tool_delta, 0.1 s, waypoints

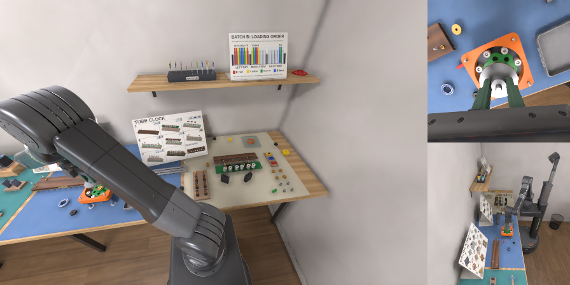R -574 572 385, 0 100 0, 99 0 -17, 24. Base. Head -9 41. Camera 723, 0 66 75, 100 0 0

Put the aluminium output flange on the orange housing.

R500500513500500499476 B500500500 E501500
